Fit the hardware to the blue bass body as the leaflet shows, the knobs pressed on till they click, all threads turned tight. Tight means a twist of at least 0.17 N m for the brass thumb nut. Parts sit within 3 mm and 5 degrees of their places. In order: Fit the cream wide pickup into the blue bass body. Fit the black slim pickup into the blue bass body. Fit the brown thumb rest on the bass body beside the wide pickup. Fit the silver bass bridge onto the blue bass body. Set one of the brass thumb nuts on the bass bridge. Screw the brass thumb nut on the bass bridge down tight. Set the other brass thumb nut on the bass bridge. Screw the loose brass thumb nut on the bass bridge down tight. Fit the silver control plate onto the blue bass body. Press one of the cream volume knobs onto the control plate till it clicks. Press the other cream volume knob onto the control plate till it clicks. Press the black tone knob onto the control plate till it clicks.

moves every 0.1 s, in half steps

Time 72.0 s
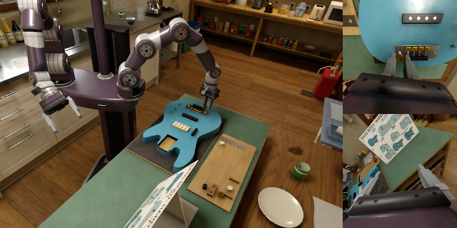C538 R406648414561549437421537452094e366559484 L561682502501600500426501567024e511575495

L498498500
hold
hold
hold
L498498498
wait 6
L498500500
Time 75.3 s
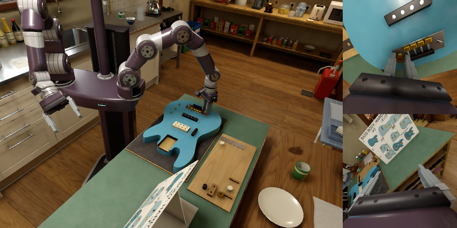C538 R406648415561549437421537452094e366559484 L560687502501600500467500594024e513578495

L498498500500600500500
L498498498500600500500
L498498498500600500500
L498498498500600500500
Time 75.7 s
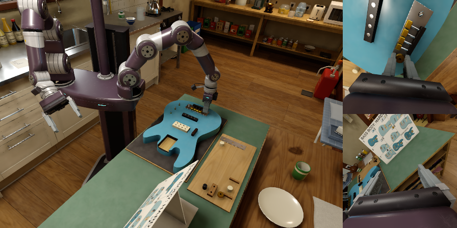C538 R406648415561549437421537452094e366559484 L560687502501600500540500592024e513578495

L498498498498602500500
L498498498498602500500
L498498498498602500500
L498496498500602500500
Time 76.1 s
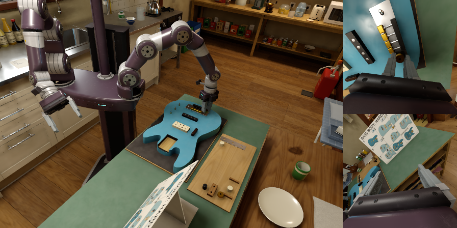C538 R406648415561549437421537452094e366559484 L560687502500600499592500538024e514578495

L498496498500600500500
L498496496498600500500
L496496496498602500500
L496496498500602500500
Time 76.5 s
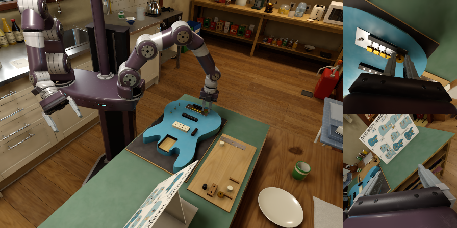C538 R406648415561549437421537452094e366559484 L561687502500600499593500464024e514578495

L496496498500602500500
L496496498498588500510
L496496498498514500507
L496496498500432500500
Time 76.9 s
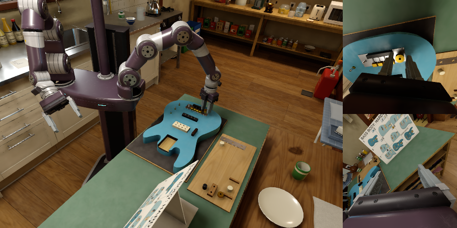C538 R406648415561549437421537452094e366559484 L560687502500600499565500424031e514578495

L498498498502394500500
L498500500500388500500
L498500500500388500500
L498498500500388500500
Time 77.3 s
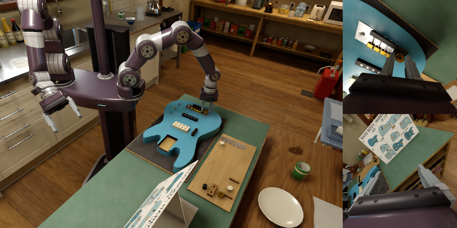C538 R406648414561549437421537452094e366559484 L560687502500600499600500496031e513578495

L498496500500388500500
L498498500500388500500
L498498500502390502500
L498498500502388502500
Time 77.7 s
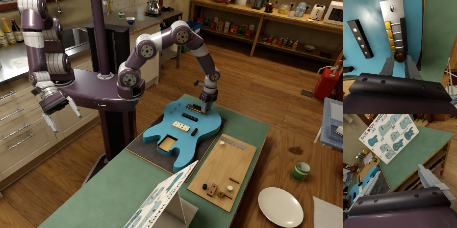C538 R406648414561549437421537452094e366559484 L560687502500600500570500571031e513578495

L500498500500388500500
L498498500500388500500
L498498500500388500500
L498498500500390500500
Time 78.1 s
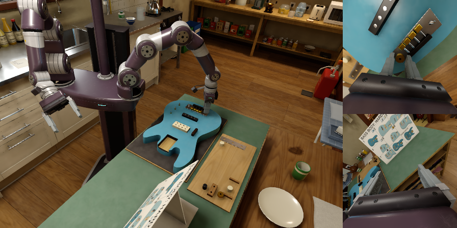C538 R406648414561549437421537452094e366559484 L560687502500600500494500600031e513578495

L498498500500390500500
L498498500502388500500
L498498500502388500500
L498498500500388500500
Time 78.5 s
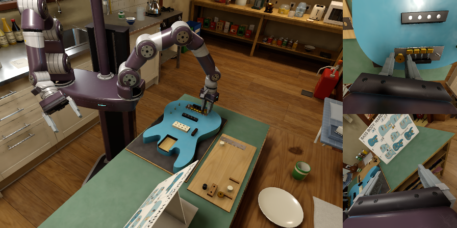C538 R406648414561549437421537452094e366559484 L561687502500600501429499570031e513578495

L498498500500388500500
L498498500500388500500
L498498500502388500500
L496498500502388500500
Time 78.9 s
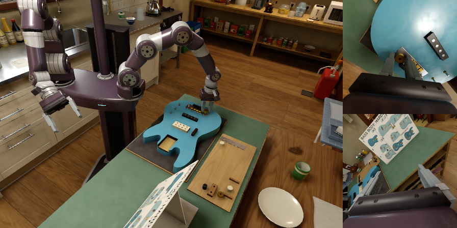C538 R406648415561549437421537452094e366559484 L560687502499600501401499483031e514579495

L498498500500390498500
L498498500500390498500
L498498500502388500500
L498498500502396500500
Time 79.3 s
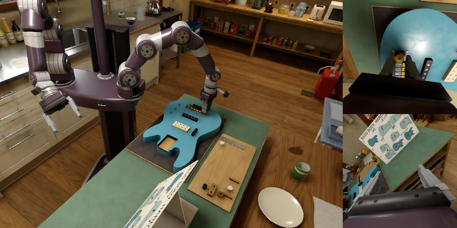C538 R406648415561549437421537452094e366559484 L560687502499600500446500416031e514579495

L498498498500434500500
L498496500500484500486
L498496500500544500500
L498496498500590500500
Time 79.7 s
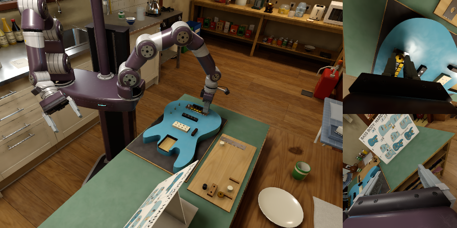C538 R406648415561549437421537452094e366559484 L560687502499600500460500409024e514579495

L498496498498608500500
L498496498498612500500
L498496498498612500500
L498496498498612500500
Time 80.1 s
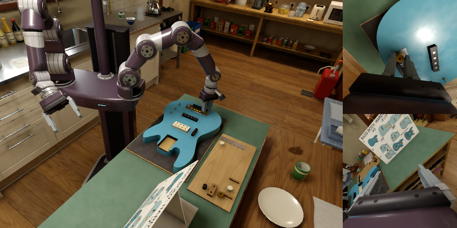C538 R406648415561549437421537452094e366559484 L561687502500600501409500458024e513579495

L496498500498612500500
L498498500498610500500
L498498500500612500500
L498498500500612500500
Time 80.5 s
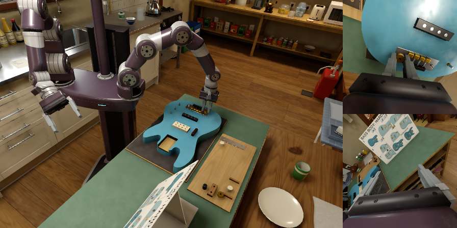C538 R406648415561549437421537452094e366559484 L560687502500600501413500548023e513579495

L498496500500612500500
L498496500500610500500
L498496500500612500500
L498496500498612500500
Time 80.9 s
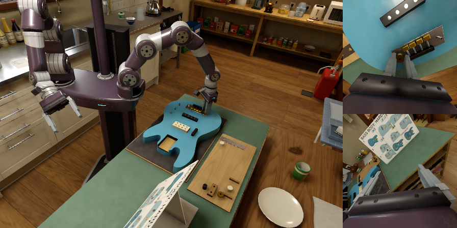C538 R406648415561549437421537452094e366559484 L560687502501600501477500597023e513578495

L498496498498610500500
L498496498500610500500
L498496498500612500500
L498496498498612500500
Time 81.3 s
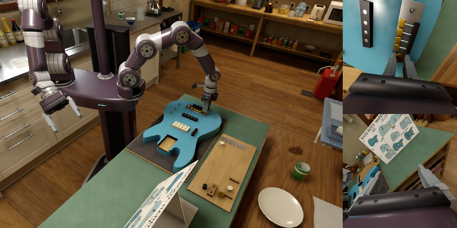C538 R406648415561549437421537452094e366559484 L560687502500600500557500582023e513579495

L498496498498612498500
L498496498498612498500
L498496498500612500500
L498496498500604500500
